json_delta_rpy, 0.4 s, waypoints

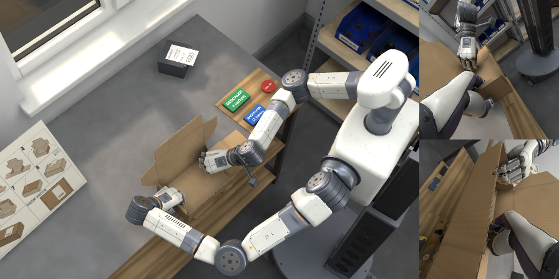R 483 197 820, 46 -29 -84, 53 85 0, 0, tips 14 40 122, 21 55 124, 4 55 123, -12 54 120, -27 54 109. L 481 412 831, -2 -13 -99, 19 97 -13, 3, tips 16 -42 119, 20 -60 124, 4 -61 123, -12 -62 121, -27 -64 109. Base. Camera 8 929 2538, 27 -41 -87, -82 -57 1

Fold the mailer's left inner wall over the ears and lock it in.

{"right": {"position": {"x": -27.0, "y": 9.4, "z": 9.8}, "rotation": {"roll": 8.0, "pitch": 7.4, "yaw": 5.2}, "grip": 0.31, "thumb": {"thumb_x": 0.7, "thumb_y": -14.9, "thumb_z": 1.3}, "index": {"index_x": 0.3, "index_y": 14.5, "index_z": 1.0}, "middle": {"middle_x": -0.1, "middle_y": 14.6, "middle_z": 1.0}, "ring": {"ring_x": 0.0, "ring_y": 14.7, "ring_z": 1.0}, "little": {"little_x": 0.0, "little_y": 16.6, "little_z": 0.2}}, "left": {"position": {"x": 5.3, "y": -4.0, "z": -12.5}, "rotation": {"roll": 15.0, "pitch": -2.7, "yaw": -0.9}, "grip": 0.00, "thumb": {"thumb_x": 3.5, "thumb_y": -22.8, "thumb_z": -11.4}, "index": {"index_x": -0.2, "index_y": 18.3, "index_z": -7.9}, "middle": {"middle_x": 0.3, "middle_y": 5.6, "middle_z": -2.5}, "ring": {"ring_x": 0.1, "ring_y": 3.5, "ring_z": -1.3}, "little": {"little_x": -0.8, "little_y": 1.6, "little_z": -0.1}}, "base": {"forward": 0.1, "left": 0.0, "turn_left": 0.0}}
